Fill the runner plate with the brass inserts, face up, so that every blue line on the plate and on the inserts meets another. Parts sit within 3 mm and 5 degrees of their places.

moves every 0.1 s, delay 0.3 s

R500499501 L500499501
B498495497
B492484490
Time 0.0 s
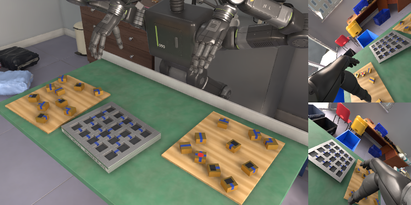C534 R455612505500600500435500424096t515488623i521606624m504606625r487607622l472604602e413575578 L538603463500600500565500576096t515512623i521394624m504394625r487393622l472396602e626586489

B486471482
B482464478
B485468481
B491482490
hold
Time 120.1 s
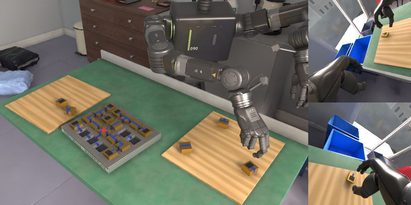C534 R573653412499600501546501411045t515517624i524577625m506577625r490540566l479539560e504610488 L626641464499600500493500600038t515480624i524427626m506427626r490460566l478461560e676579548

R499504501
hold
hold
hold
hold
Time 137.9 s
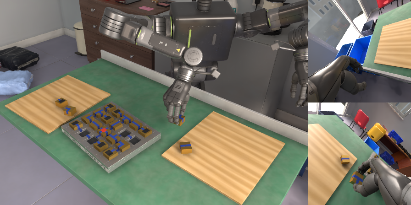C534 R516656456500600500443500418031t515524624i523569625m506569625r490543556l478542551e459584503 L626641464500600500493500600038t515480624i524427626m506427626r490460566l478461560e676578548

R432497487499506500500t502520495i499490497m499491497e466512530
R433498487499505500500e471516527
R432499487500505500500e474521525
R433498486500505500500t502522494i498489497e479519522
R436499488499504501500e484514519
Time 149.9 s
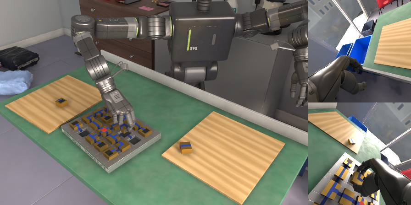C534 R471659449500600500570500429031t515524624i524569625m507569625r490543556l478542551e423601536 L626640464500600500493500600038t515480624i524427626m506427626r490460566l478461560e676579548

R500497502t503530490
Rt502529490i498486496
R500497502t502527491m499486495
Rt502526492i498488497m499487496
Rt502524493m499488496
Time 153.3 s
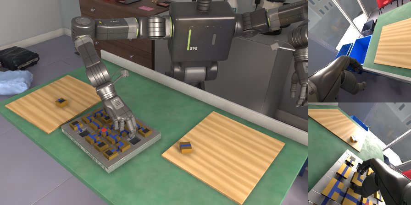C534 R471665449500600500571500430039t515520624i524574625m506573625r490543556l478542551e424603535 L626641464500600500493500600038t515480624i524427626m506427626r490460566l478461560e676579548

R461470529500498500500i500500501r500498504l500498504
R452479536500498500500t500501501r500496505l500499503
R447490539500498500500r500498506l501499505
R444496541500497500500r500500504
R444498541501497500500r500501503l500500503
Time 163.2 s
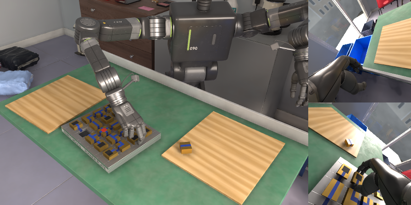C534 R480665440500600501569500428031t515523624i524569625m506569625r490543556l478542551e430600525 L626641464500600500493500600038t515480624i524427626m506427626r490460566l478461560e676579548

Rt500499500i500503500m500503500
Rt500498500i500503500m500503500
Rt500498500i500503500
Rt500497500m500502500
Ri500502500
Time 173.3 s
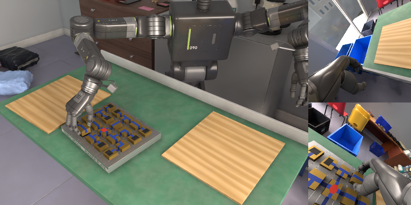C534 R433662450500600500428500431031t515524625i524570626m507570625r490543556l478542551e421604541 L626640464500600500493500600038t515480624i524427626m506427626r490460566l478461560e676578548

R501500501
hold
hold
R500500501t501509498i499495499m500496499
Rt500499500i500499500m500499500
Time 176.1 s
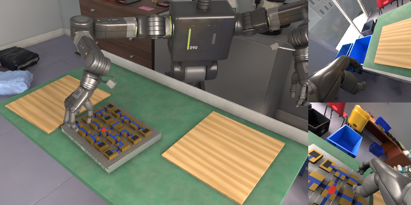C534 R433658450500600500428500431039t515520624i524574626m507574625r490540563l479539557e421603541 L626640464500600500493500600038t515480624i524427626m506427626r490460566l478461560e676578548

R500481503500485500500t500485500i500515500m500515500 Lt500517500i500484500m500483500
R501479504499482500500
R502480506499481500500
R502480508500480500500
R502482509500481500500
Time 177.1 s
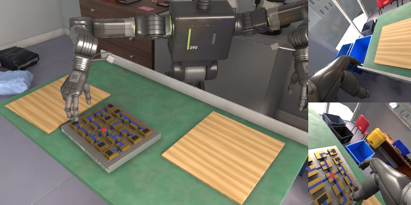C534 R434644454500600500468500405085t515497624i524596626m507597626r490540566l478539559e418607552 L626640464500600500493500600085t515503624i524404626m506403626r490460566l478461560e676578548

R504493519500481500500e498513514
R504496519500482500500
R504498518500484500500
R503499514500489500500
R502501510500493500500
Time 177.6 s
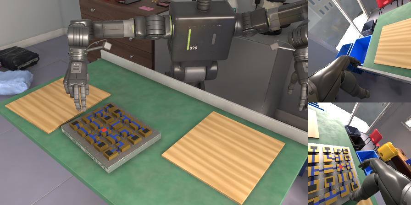C534 R435640463500600500505500400085t515497624i524596626m507597625r490540566l478539559e416611560 L626641464500600500493500600085t515503624i524404626m506403626r490460566l478461560e676579548

R502501505
hold
hold
hold
hold
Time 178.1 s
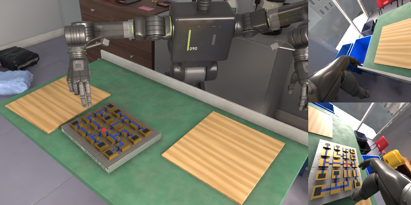C534 R436640468500600500519499402085t515497624i524596626m507597625r490540566l478539559e416615564 L626640464500600500493500600085t515503624i524404626m506403626r490460566l478461560e676579548

hold
L502500501
L503500501
hold
hold
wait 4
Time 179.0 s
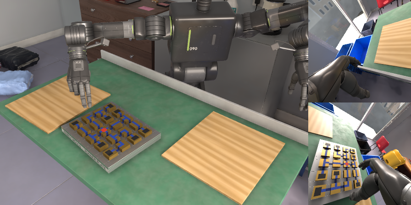C534 R436640468500600500519500402085t515497624i524596626m507597625r490540566l478539559e416615564 L626641464500600500493500600085t515503624i524404626m506403626r490460566l478461560e676579548

hold
hold
hold
hold
hold
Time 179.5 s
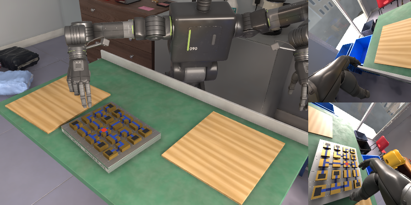C534 R436640468500600500519500402085t515497624i524596626m507597625r490540566l478539559e416615564 L626641464500600500493500600085t515503624i524404626m506403626r490460566l478461560e676579548

done
